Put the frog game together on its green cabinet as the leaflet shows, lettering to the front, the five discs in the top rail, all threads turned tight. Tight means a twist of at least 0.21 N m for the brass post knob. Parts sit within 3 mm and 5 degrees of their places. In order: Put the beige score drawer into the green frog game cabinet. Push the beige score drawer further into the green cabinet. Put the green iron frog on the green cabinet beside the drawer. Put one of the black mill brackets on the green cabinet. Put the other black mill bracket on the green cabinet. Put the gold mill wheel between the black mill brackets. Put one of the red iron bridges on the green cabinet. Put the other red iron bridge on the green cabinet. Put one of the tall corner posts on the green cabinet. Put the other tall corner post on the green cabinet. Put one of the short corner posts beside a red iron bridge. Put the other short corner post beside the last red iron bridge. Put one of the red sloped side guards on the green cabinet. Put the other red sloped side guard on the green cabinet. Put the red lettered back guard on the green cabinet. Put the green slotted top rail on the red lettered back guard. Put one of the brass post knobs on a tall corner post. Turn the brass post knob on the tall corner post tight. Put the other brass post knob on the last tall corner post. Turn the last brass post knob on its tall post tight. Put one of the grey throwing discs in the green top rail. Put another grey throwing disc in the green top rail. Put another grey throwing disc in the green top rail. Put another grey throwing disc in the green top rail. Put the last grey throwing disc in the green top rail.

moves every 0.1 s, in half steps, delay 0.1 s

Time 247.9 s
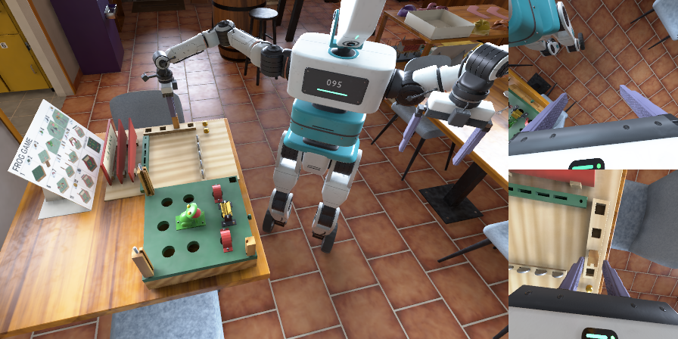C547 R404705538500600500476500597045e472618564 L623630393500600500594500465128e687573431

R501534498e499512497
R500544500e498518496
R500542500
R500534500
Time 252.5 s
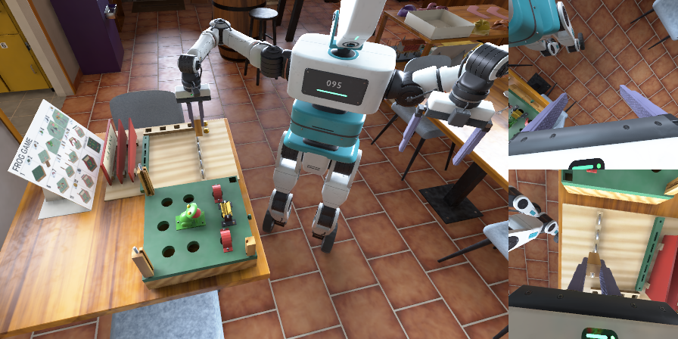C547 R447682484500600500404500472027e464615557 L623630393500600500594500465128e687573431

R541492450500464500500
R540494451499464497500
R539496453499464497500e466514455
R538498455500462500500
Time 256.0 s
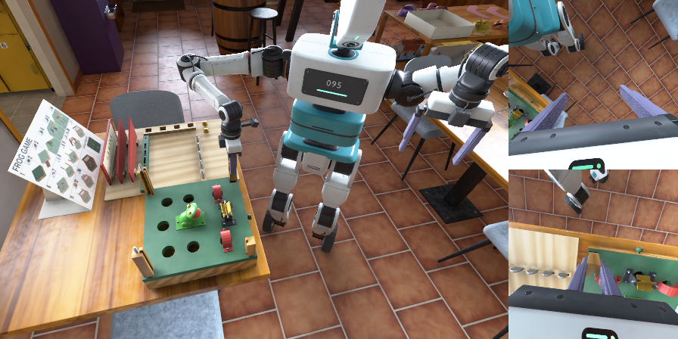C547 R483698438499600500524500403027e442626500 L623630393500600500594500465128e687573431

R500506500
R500508500499500502500
R501512498
R501516498
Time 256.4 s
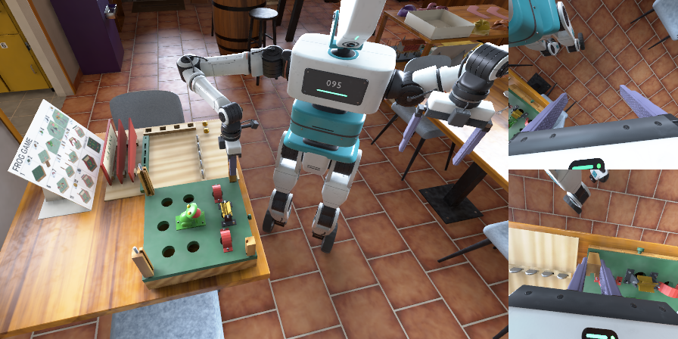C547 R483699438498600500524500403027e442627500 L623630393500600500594500465128e687573431

R499522502
R499520502
R500516500
R500510500
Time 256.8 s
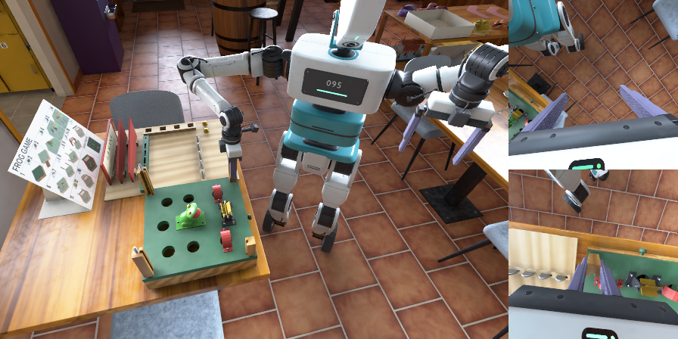C547 R483704438498600499524500403027e442628500 L623630393500600500594500465128e687573431

hold
hold
R500504500500500500515
hold
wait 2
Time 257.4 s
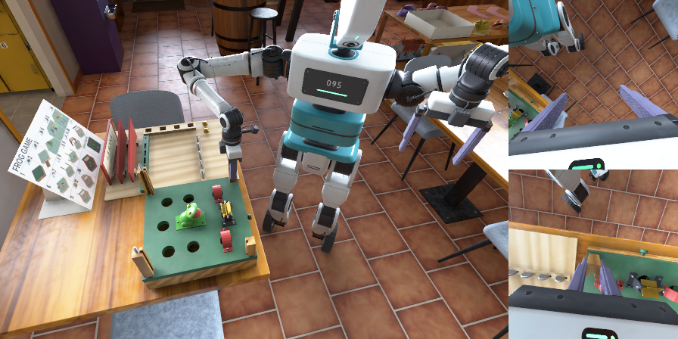C547 R483704438498600500524500403027e442628500 L623630393500600500594500465128e687573431

hold
R500500500
hold
hold
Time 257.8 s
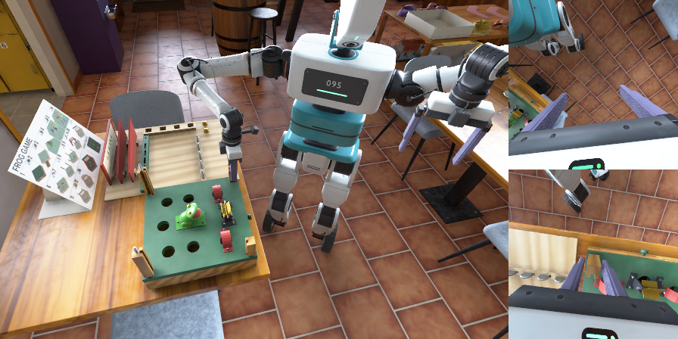C547 R483705438498600500524500403042e442628500 L623630393500600500594500465128e687573431

hold
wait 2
R500492500e498488499
R500480500e497484501
R500462500e498488503
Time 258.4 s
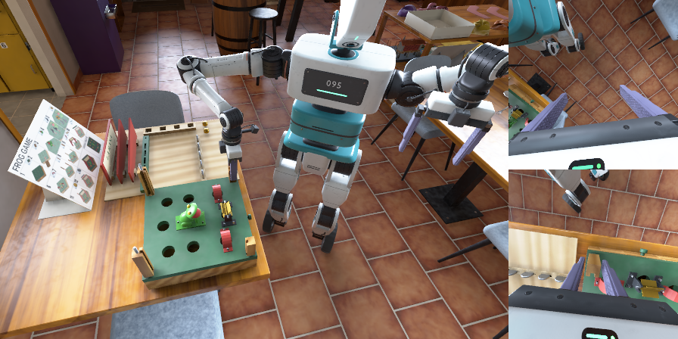C547 R483702438498600499524500403042e442626500 L623630393500600500594500465128e687573431

R500450500
R500448500
R500456500
R500470500
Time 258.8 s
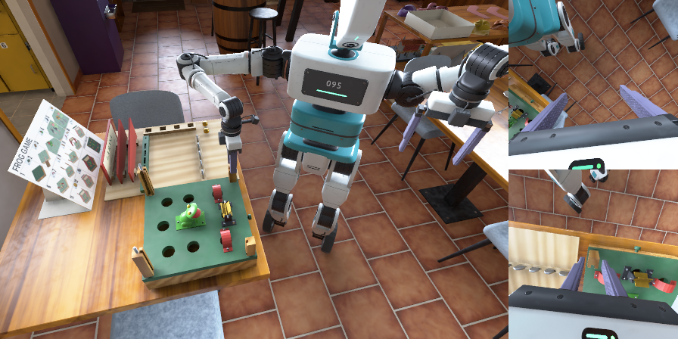C547 R483692438498600499524500403042e442624500 L623630393500600500594500465128e687573431

R500482500
R500492500
hold
hold
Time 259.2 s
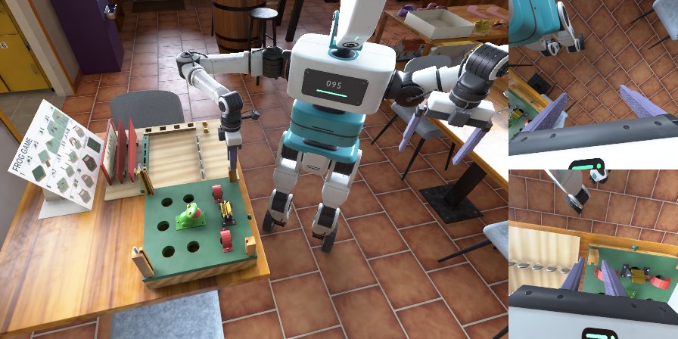C547 R483689438498600499524500403042e442623500 L623630393500600500594500465128e687573431

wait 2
B501500497
B501500488
B500500476
R499500502 B499500464
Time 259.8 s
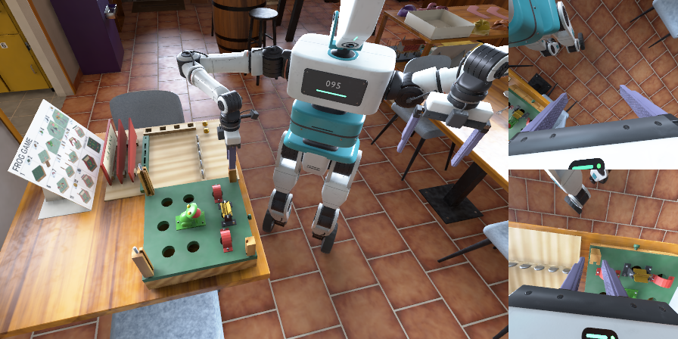C547 R481689441498600500520500402042e442623505 L620630391500600500592500462128e685573427

L497500501 B500500453
R499500502 B500500444
B500500436
B500500431
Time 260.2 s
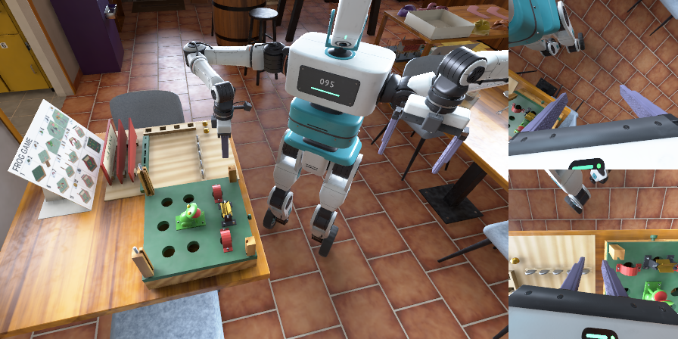C547 R473689459498600500503500400042e446623529 L601630386500600500584500446128e672573410

R499500502 B500500427
B500500426
B500500427
B500500430
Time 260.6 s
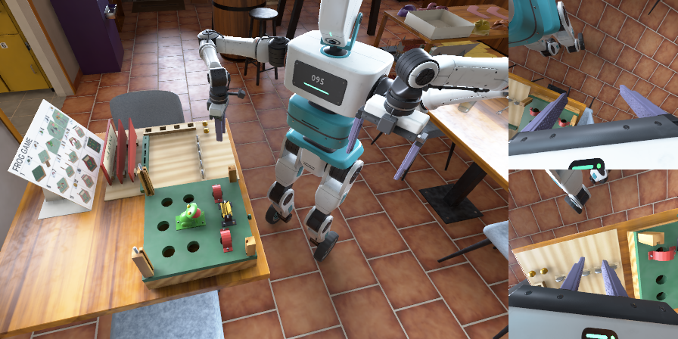C547 R468689485498600500480500402042e458623559 L576630384500600500570500429128e650573391

B500500436
B500500443
B500500452
B500500463
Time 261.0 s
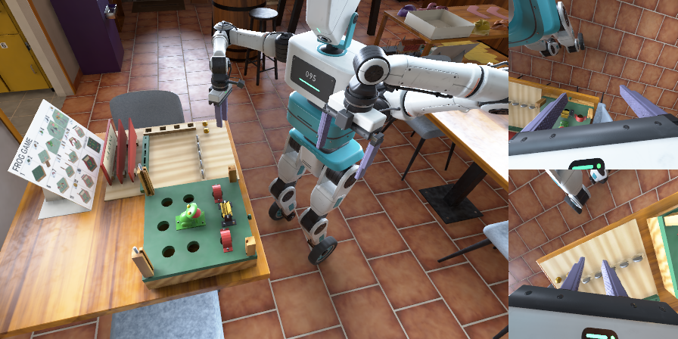C547 R468689505498600501463500407042e471623580 L556630386500600500556500417128e631573380

R501500498 B500500474
B500500486
R499500497 L503500499 B502500500
B508500514
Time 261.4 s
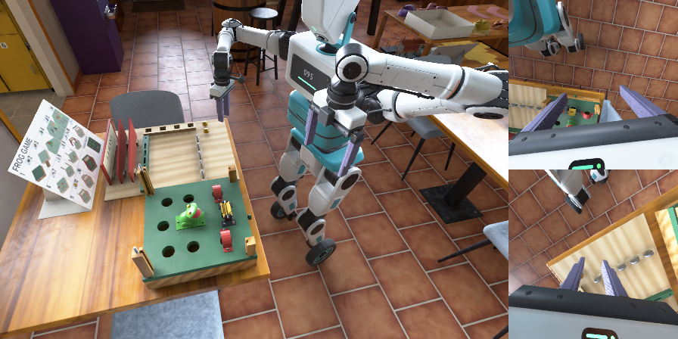C547 R469689510498600501459500409042e475623584 L551630388500600500552500415128e625573378

B517500528
B526501541
R498502496 L498500496 B534502553
L502500497 B539502562
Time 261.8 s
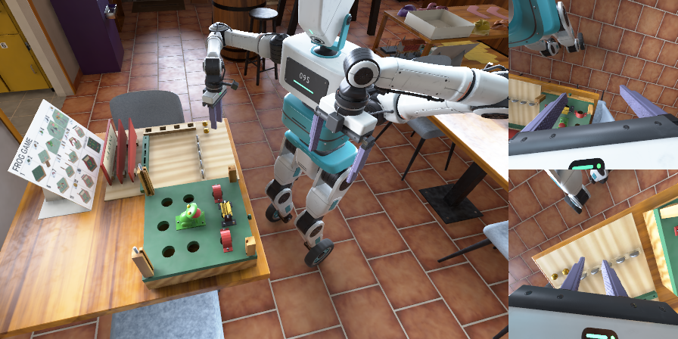C547 R459689490498600500470500405042e456623565 L556630379500600500562500422128e630573378

B542502568
B544503571
B544503570
B542503567
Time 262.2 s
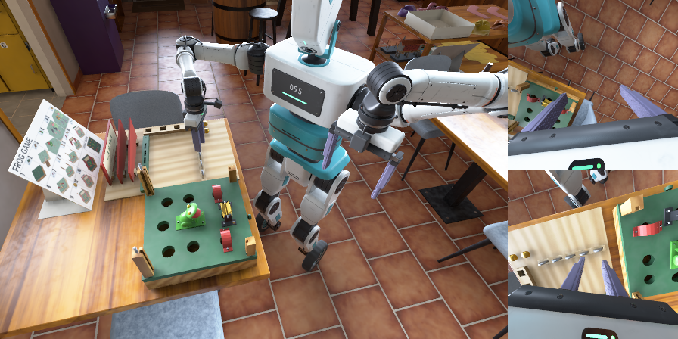C547 R447689452498600500491500400042e428623524 L566630364500600500577500437128e639574380

B538503561
R502498501 B532502553
B525501542
L499500502 B517500529
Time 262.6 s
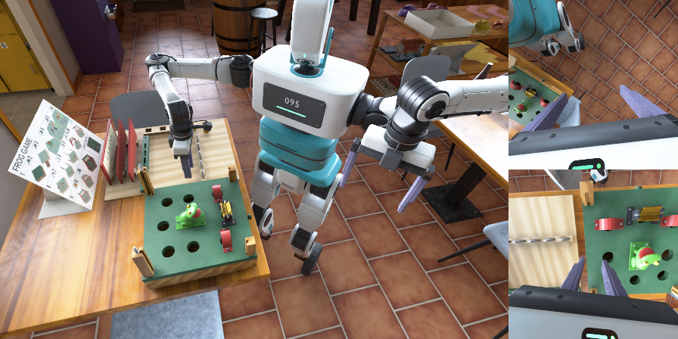C547 R444689421498600500508501400042e413623489 L576630355500600500587500451128e645574382

B508500514
R500500504 L499498502
hold
hold
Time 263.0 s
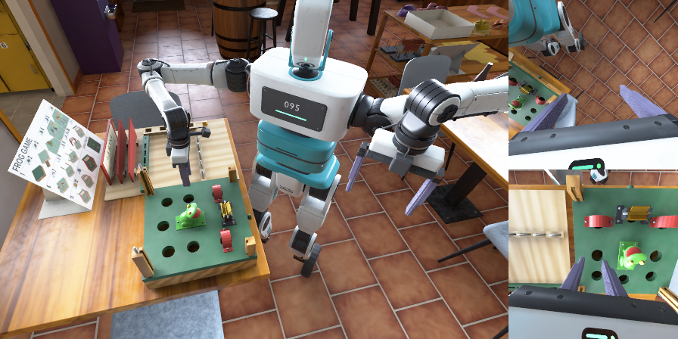C547 R444689418498600500510500401042e412623485 L577630354500600500588500453128e646573383

hold
hold
hold
R499500502
R491498508500504500500
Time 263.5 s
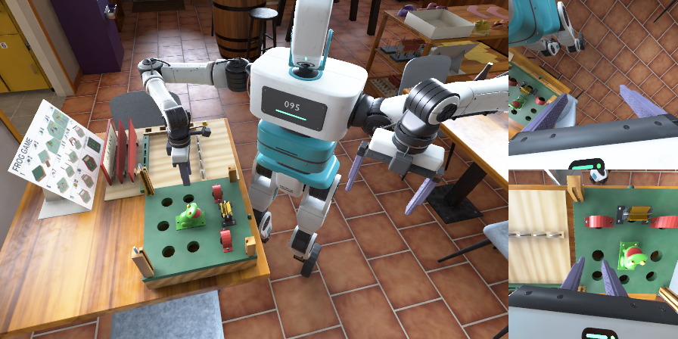C547 R444689418498600500510500401042e412623485 L577630354500600500588500453128e646573383

R478496517500510500497
R462494534500520500500
R445490547500528500500
R433488556498532499500
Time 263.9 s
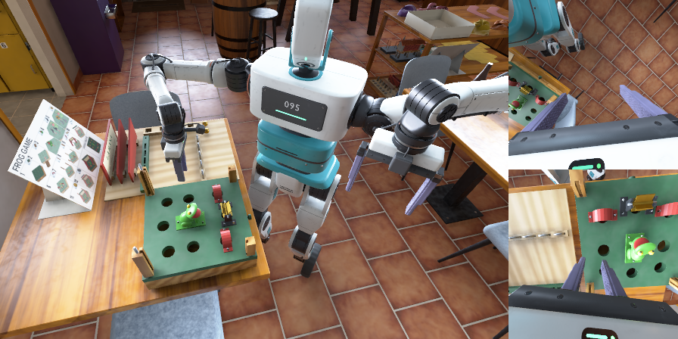C547 R436688425498600500496500400039e414621496 L577630354500600500588500453128e646573383

R427488562500534500496
R426488564500536500500
R426488564500536500500
R425488565500534500500
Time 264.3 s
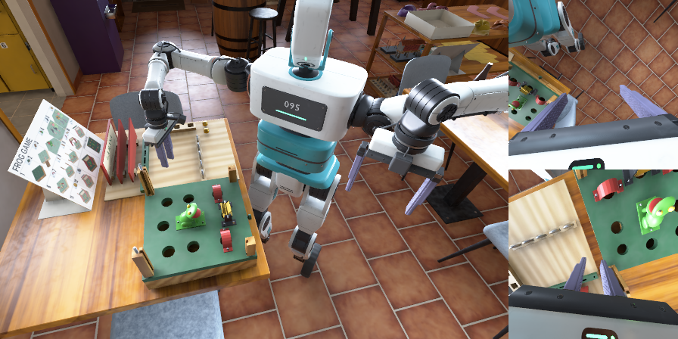C547 R420685439499600499469499405035e421618514 L577630354500600500588500453128e646573383

R425490565500534500496
R427490566500536500500e530496545
R427490566503536499500
R426492564502536501500
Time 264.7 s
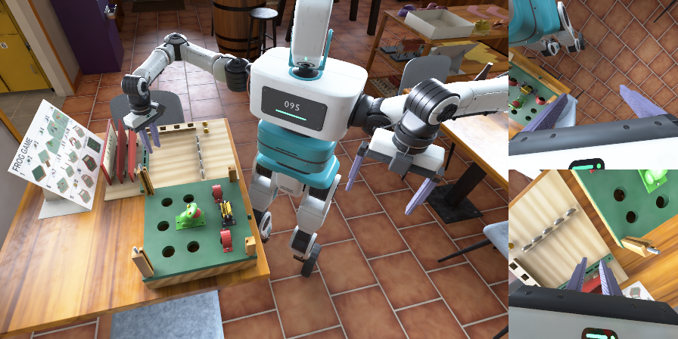C547 R403683454500600500444500417031e428616525 L577630354500600500588500453128e646573383

R426494564500536500497
R429496563500536500500
R430502561502534501500
R432510558502534501500e507504508
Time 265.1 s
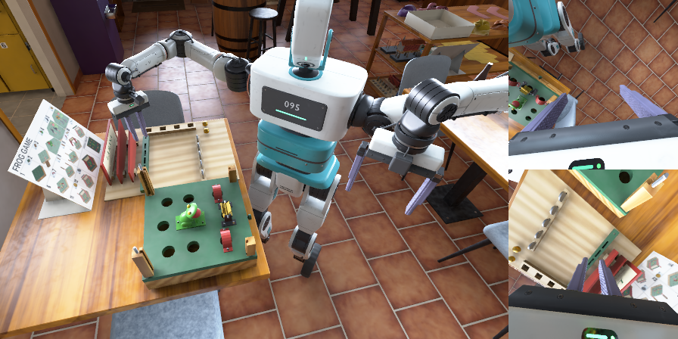C547 R387682468500600500424500435028e431615529 L577630354500600500588500453128e646573383

R436518555501536503500
R439528550501536503500
R442538548500534500500
R448544542500532500500
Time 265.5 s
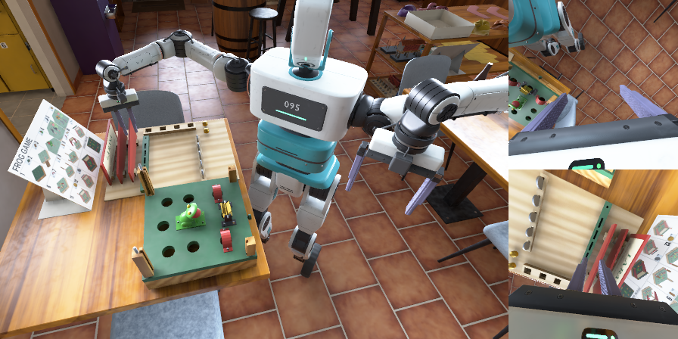C547 R373688480501600500409500458028e430616528 L577630354500600500588500453128e646573383

R457546535501530503500
R469542526501522503500
R479536516502514501500
R489530507
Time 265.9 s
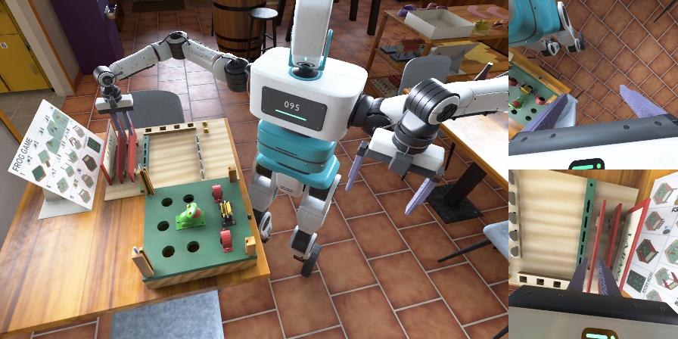C547 R366697486500600500403500475028e428616526 L577630354500600500588500453128e646573383

R497524501499502502500
R500512500
R500502500500500500500
hold
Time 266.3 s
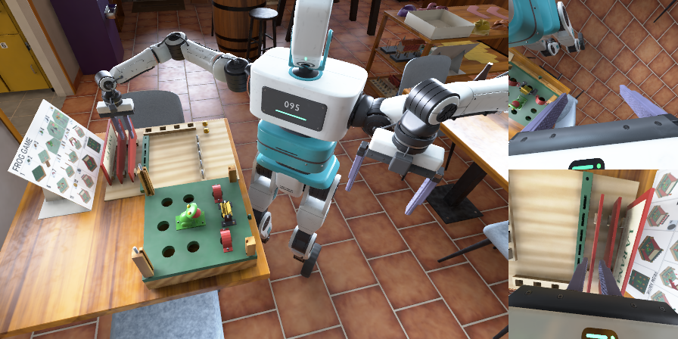C547 R366701486500600500403500476028e428616525 L577630354500600500588500453128e646573383

hold
hold
R501510503
R500522504
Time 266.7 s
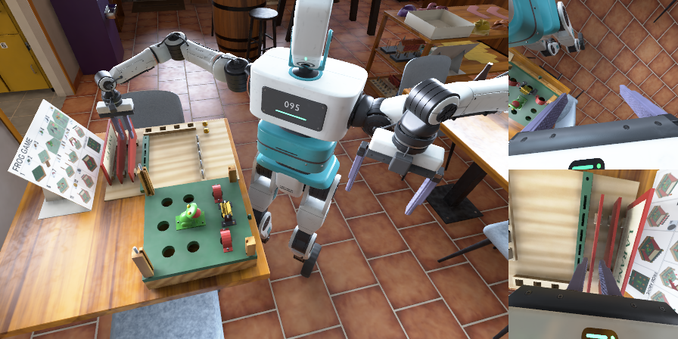C547 R366702486500600500403500476028e428616525 L577630354500600500588500453128e646573383

R499540502
R500552500
R500556500
R500554500
